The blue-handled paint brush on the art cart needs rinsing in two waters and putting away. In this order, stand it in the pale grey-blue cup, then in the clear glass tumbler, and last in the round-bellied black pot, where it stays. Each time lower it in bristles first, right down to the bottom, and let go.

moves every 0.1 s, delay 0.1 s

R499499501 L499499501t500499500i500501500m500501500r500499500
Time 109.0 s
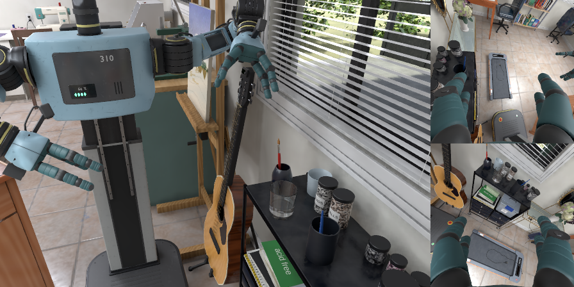C529 R435587380576562519554457428112t519434631i519566631m481566631r481434631e336590404 L517559433492566425405474486112t519566631i519434631m481434631r481566631e515551546

L502503499499501500500t500488500i500512500m500512500r500488500
L507509495498502500500t500488500i500512500m500512500r500488500
L515517488497505499500t500489500i500511500m500511500r500489500
L523525481496507499500t500489500i500511500m500511500r500489500
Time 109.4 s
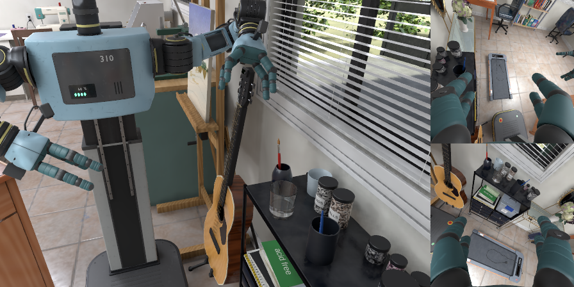C529 R435587380576562519554457428112t519434631i519566631m481566631r481434631e337590403 L519561432491565425404473488095t519555631i519444631m481444631r481556631e515551545

L531532474497509498500t500489500i500511500m500511500r500489500
L537538469499509496500t500489500i500511500m500511500r500489500
L540540465501508494500t500489500i500511500m500511500r500489500
L541542462504507492500t500489500i500511500m500511500r500489500
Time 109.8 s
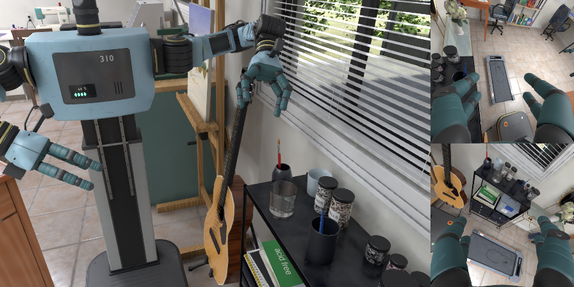C529 R435587380576563519554457428112t519434631i519566631m481566631r481434631e337590403 L528570424485564424403475498069t519542631i519456631m481456631r481544631e520551541

L541542460506506490500t500489500i500511500m500511500r500489500
L540542459509505488500t500488500i500512500m500512500r500488500
L538543460512502486500t500495500i500512500m500512500r500488500
L536543461515500484500t500494499i500506499m500506499r500494499
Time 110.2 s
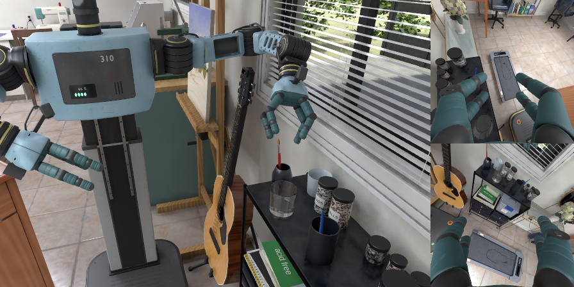C529 R435587380576563519554457428112t519434631i519566631m481566631r481434631e336590403 L540582414485569429402482503046t519529632i519468632m481468632r481532632e530551527

L532543464516499483500i500506499m500506499r500494499
R498500501 L528541467517497482500t500491498i500511497m500511497r500489497
L524538472516497482500t500499500i500501500m500501500r500499500
L520535476515496482500t500493498i500512497m500512497r500488497
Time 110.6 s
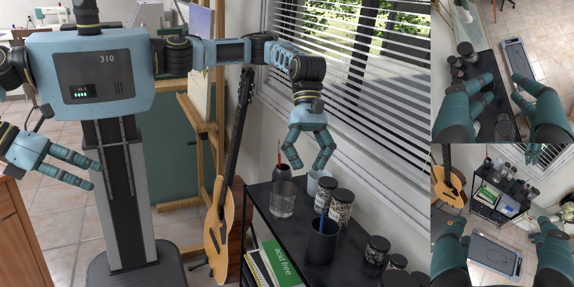C529 R435587380576563519554457428112t519434631i519566631m481566631r481434631e336590404 L552597401499582443400500502026t519521630i519479630m481479630r481521630e537554510

L515530481512496484500t500502501i500497501m500497501r500503501
L511525486509495487500t500503501i500497501m500497501r500503501
L507518491506496491500
L504511495
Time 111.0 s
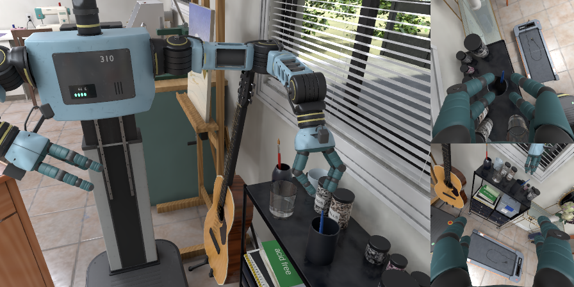C529 R435587380576563519554457428112t519434631i519566631m481566631r481434631e336590404 L558607396514588455401515499027t519522631i519479631m481479631r481521631e538558498

hold
hold
hold
hold
hold
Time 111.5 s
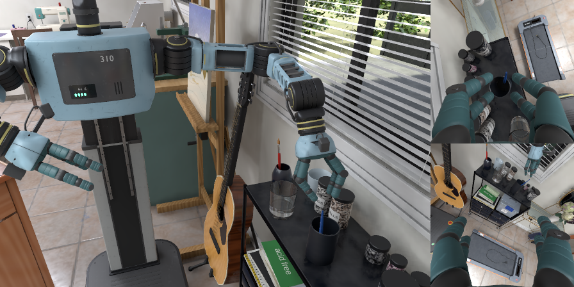C529 R435587380576563519554457428112t519434631i519566631m481566631r481434631e336590404 L559609395517588457402518498030t519523631i519477631m481477631r481523631e538559495

L498498501
L497497501
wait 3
L499499501
hold
hold
L499504501
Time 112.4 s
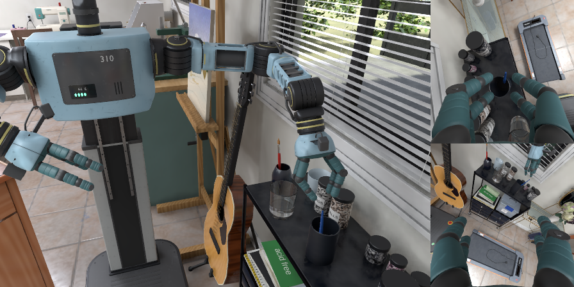C529 R435587380576563519554457428112t519434631i519566631m481566631r481434631e336590404 L558609395517588457402518498030t519523631i519477631m481477631r481523631e538559495

L499510500t500499500
L500518499t500496499i500505499m500505499r500495499
L500525498t500496500i500504500m500504500r500496500
L501529498t500496500i500504500m500504500r500496500
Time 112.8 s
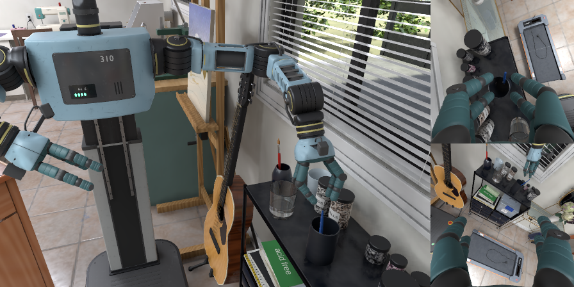C529 R435587380576563519554457428112t519434631i519566631m481566631r481434631e336590404 L558612395517588457402518498026t519521631i519479631m481479631r481521631e538560495

L501529499i500504499m500504499r500496499
L501525499i500501500m500501500r500499500
L500519500t500498499i500504499m500504499r500496499
L499512500t500501500i500499501m500499501r500502501
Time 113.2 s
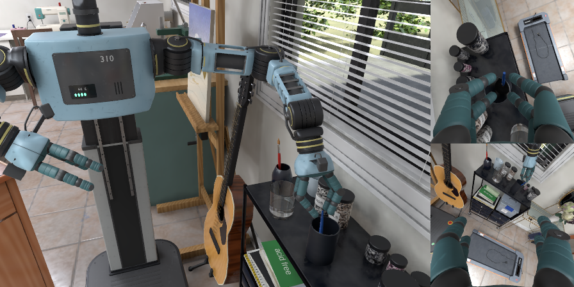C529 R435587380576563519554457428112t519434631i519566631m481566631r481434631e336590404 L559621394517588457402518498019t519518631i519483630m481483630r481517630e538562493

Lt500497499i500503499m500503499r500497499
L499501501500499500500t500495499i500506498m500506498r500494498
hold
Lt500502501i500497501m500497501r500503501
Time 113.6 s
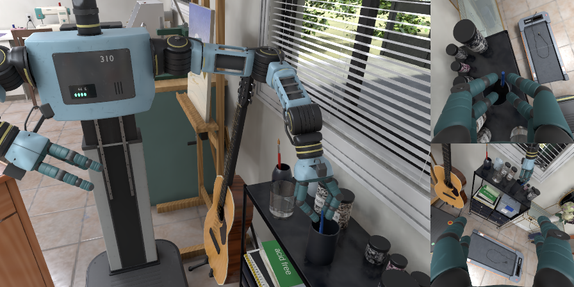C529 R435587380576563519554457428112t519434631i519566631m481566631r481434631e336590404 L559624394517588457402518497011t519514630i519487629m481487629r481514629e538562493

Li500495502m500495502r500505502
L498499500t500498501i500500502m500500502r500500502
Lt500497501
Lt500496500
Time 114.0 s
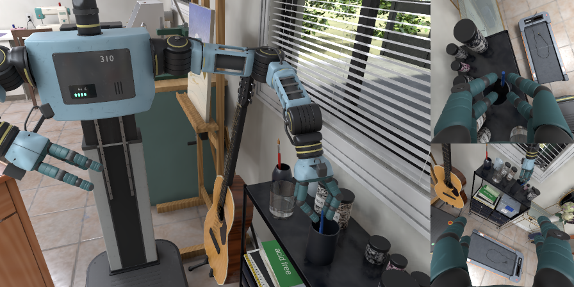C529 R435587380576563519554457428112t519434631i519566631m481566631r481434631e336590404 L559624394517588457402518497013t519514631i519485631m481485631r481515631e538562493

Lt500495500i500504500m500504500r500496500
Lt500495500i500505500m500505500r500495500
Lt500495500
Lt500495500i500505500m500505500r500495500
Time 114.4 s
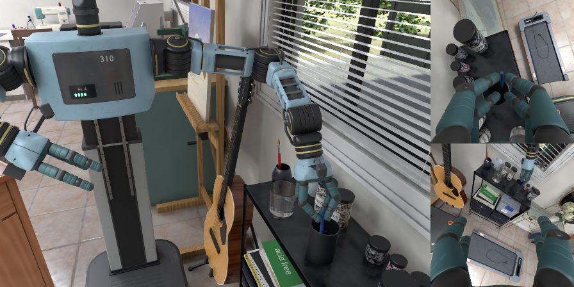C529 R435587380576563519554457428112t519434631i519566631m481566631r481434631e336590404 L559624393517589457402518497004t519509631i519489631m481490631r481510631e538562492

Lt500501500i500499500m500505500r500495500
Lt500498499i500502499m500501500r500499500
Lt500495498i500508497m500504498r500496498
Lt500493497i500511496m500507496r500493496
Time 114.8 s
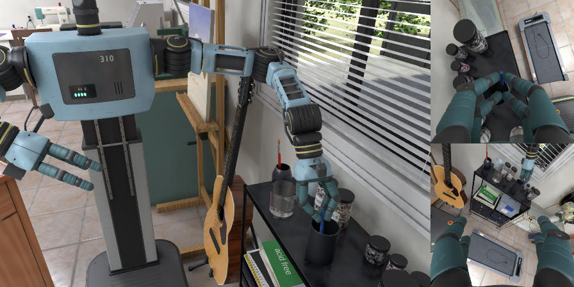C529 R435587380576563519554457428112t519434631i519566631m481566631r481434631e336590404 L559624394517588457402518497003t519508631i519489632m481493631r481507631e538562493

hold
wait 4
L498491500e500496500
L497482500e501492499
L496468499e501490499
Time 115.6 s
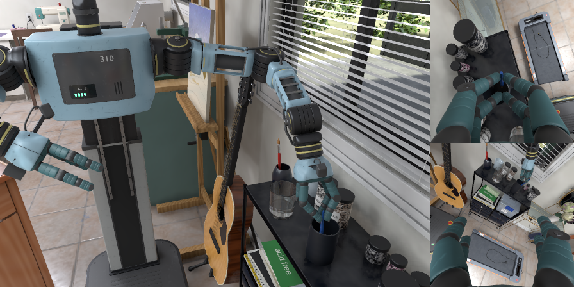C529 R435587380576563519554457428112t519434631i519566631m481566631r481434631e336590404 L559623393517589457402518497001t519507631i519490631m481494630r481506630e538562493

L496456500e501490500
L496444504
L498437511
L503439524
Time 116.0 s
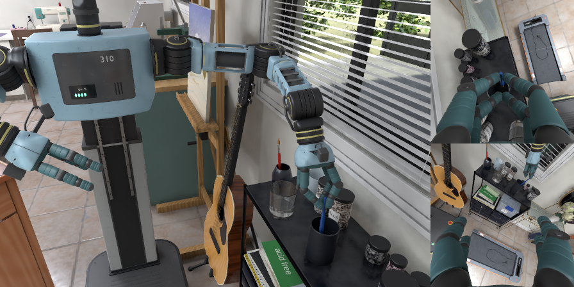C529 R435587380576563519554457428112t519434631i519566631m481566631r481434631e336590404 L558614393518588457402518497001t519507631i519490631m481494630r481506630e539559493

L507446537500501500500
L512459551501502500500
L516472560502503500500
L518484566504504500500
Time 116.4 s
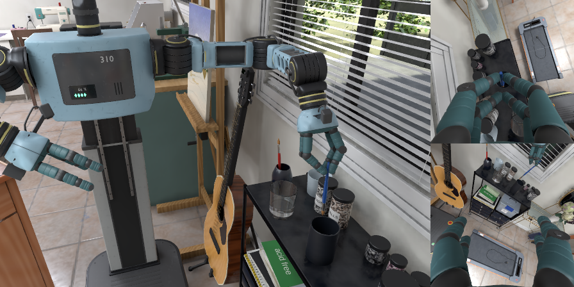C529 R435587380576562520554457428112t519434631i519566631m481566631r481434631e336590404 L560595402518588457402518497001t519507631i519490631m481494630r481506630e538556502

L520493569504504500500
L520500570505504501500
L520505571505504501500
L520509571505504500500
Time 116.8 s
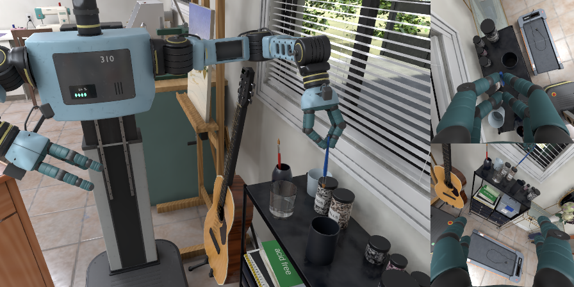C529 R435587380576562520554457428112t519434631i519566631m481566631r481434631e336590404 L566591423516590459402518502001t519507631i519490631m481494630r481506630e534553518

L519513569505505500500
L517517564504504500500
L514521557504504500500
L510524544e486500520
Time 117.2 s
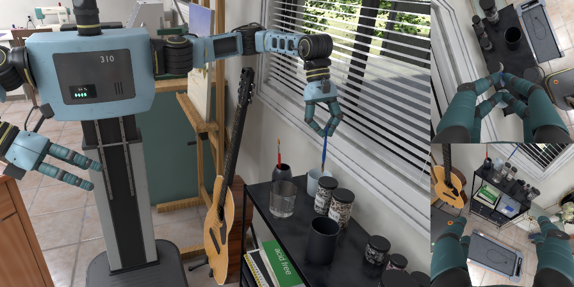C529 R435587380576562520554457428112t519434631i519566631m481566631r481434631e336590403 L572595444514592463402518508001t519507631i519490631m481494630r481506630e527551531

L507523530
L504516517
L501509509501500500500
hold
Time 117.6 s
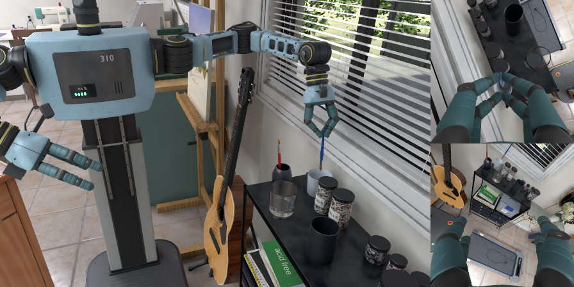C529 R435587380576562520554457428112t519434631i519566631m481566631r481434631e336590404 L575602455513593464402518510001t519507631i519490631m481494630r481506630e523551537

hold
hold
hold
L500504501501501499500
L502510502
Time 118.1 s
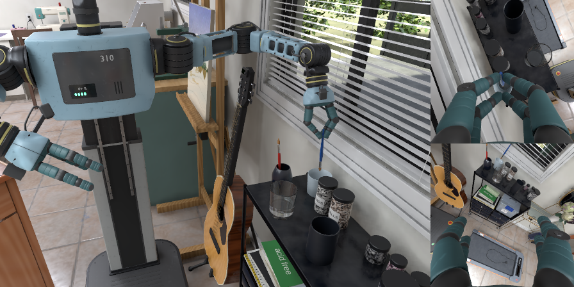C529 R435587380576563519554457428112t519434631i519566631m481566631r481434631e336590404 L575603456513593465402517510001t519507631i519490631m481494630r481506630e523551537

L501520502502501499500
L500527501503501499500
L499534500504502498500
L498537499
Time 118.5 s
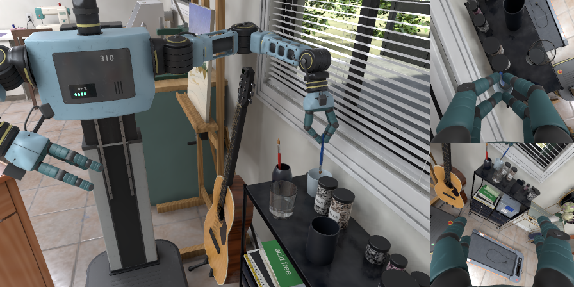C529 R435587380576563519554457428112t519434631i519566631m481566631r481434631e336590404 L576607456513593466402518512001t519507631i519490631m481494630r481506630e523551537

L498535499
L498531500
L499524501e504505495
L499517501
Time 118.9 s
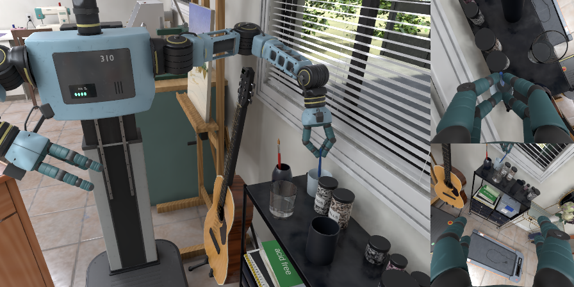C529 R435587380576563519554457428112t519434631i519566631m481566631r481434631e336590404 L576619456514594469403519514001t519507631i519490631m481494630r481506630e525551534

L498510501
L498505501
hold
hold
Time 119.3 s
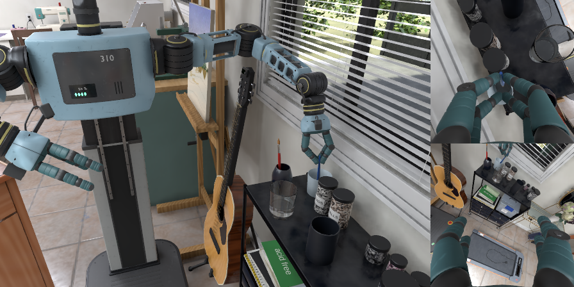C529 R435587380576563519554457428112t519434631i519566631m481566631r481434631e336590404 L576624456514594469403519514001t519507631i519490631m481494630r481506630e525552534

hold
Lt500496499i500508497m500505498r500495498
Lt500499499i500503499m500502499r500498499
Lt500501500i500499500m500499500r500501500
Lt500503500i500497500m500497500r500503500
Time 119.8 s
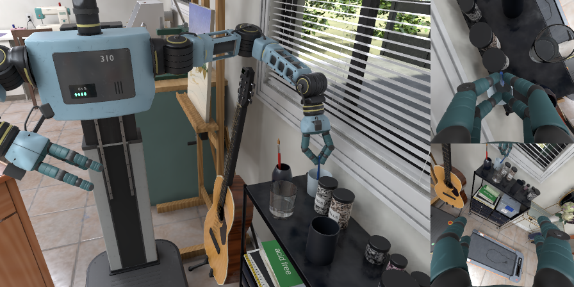C529 R435587380576563519554457428112t519434631i519566631m481566631r481434631e336590404 L576624456514594469403519514002t519508631i519490632m481494630r481506630e526552534

Lt500505500i500495500m500495500r500505500
Lt500515499i500486499m500486500r500514500
Lt500512500i500489500m500486501r500513501
Lr500510501
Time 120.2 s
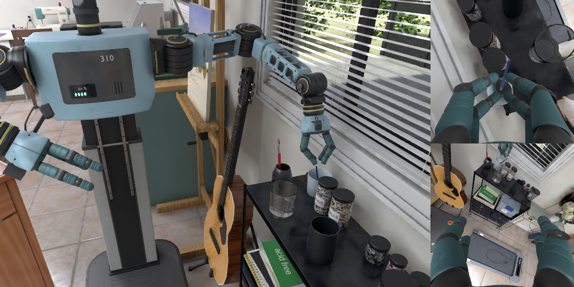C529 R435587380576563519554457428112t519434631i519566631m481566631r481434631e336590404 L576624456514594469403519514015t519515631i519484632m481488631r481512631e526552534

Lr500505500
Li500499500
hold
Lr500501500
